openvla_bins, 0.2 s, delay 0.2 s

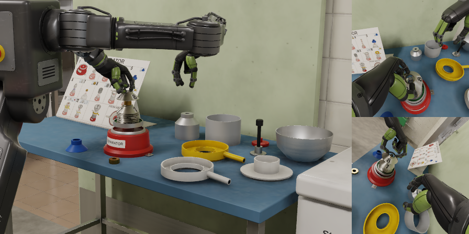R 32 -113 1792, -1 98 22, -69 -16 70, 38, tips 15 20 124, 24 74 125, 6 73 125, -10 40 66, -21 39 59. L -157 -80 1807, 42 91 0, -41 19 -89, 18, tips 17 -23 107, 17 -68 108, 7 -44 63, -10 -42 56, -22 -42 51. Base. Camera 524, 1 -98 -22

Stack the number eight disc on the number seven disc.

128 128 128 128 128 128 102 128 128 128 128 128 128 128 128 128 128 128 128 128 128 128 128 138 130 128 128 128 6 128 128 128 128 128 128 128 128 128 128 128 128 128 128 128 128 128 128
